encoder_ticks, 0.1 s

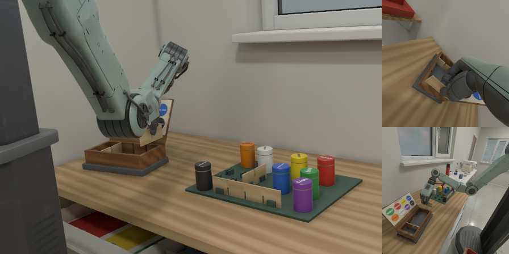R joints -6 28 85 35 -94 -71, 662 181 937, 15 0 -99, 12 99 2, 0, tips 19 47 148, 30 65 150, 8 64 149, -14 51 67. Torso joints 692. Base. Camera -542 -577 1274, 87 44 -23, 43 -90 -8
1981,2368,3014,2446,978,1236,0,19,47,148,30,65,150,8,64,149,-14,51,67,692,0,0,2048

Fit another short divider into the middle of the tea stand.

1926,2397,2961,2439,1018,1247,0,22,64,142,29,56,146,7,56,145,-14,51,67,692,0,0,2048
